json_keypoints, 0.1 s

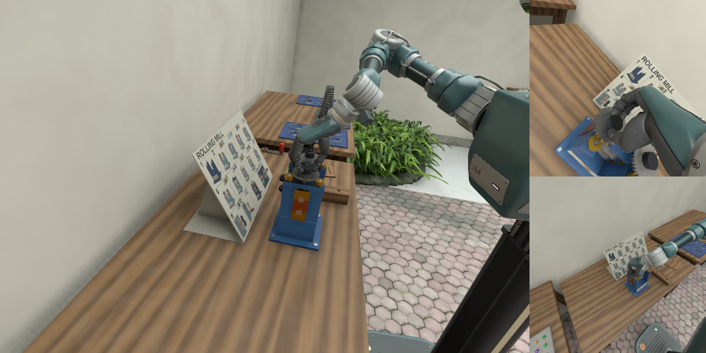R 478 -81 1011, 0 0 -100, 99 15 0, 21, tips 14 30 123, 25 65 125, 5 66 124, -10 40 60, -21 40 54. Base. Camera 533 618 1362, 7 -87 -49, -99 -12 8
{"arm": {"points": [477.7, -81.2, 1130.7, 458.2, -84.1, 1010.6, 498.3, -78.1, 1010.8], "thumb": [14.5, 29.6, 123.4], "index": [25.0, 64.8, 124.8], "middle": [5.0, 65.5, 124.4], "ring": [-9.6, 40.2, 60.5], "little": [-20.6, 39.8, 54.2]}, "base": [0.0, 0.0, 0.000]}

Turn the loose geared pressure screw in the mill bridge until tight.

{"arm": {"points": [479.0, -78.5, 1132.2, 467.3, -74.4, 1012.2, 491.6, -82.6, 1012.2], "thumb": [20.4, 66.2, 105.5], "index": [21.3, 45.2, 117.7], "middle": [5.0, 47.2, 115.6], "ring": [-9.6, 40.3, 58.3], "little": [-20.1, 39.8, 53.8]}}
